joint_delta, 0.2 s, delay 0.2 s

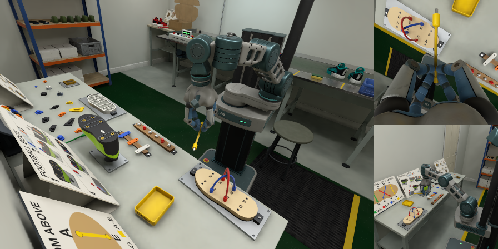R joints -87 99 48 42 61 97 41, 516 33 216, -4 12 -99, -41 -91 -9, 16, tips 0 -16 155, 15 0 155, 0 19 157, -18 0 156. Torso joints 582. Base. Camera 1034 288 609, -70 -43 -57, -56 82 7

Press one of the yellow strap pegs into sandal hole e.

R584371414661465401586485t500503499i494500496m500489495r510500496 B500500500
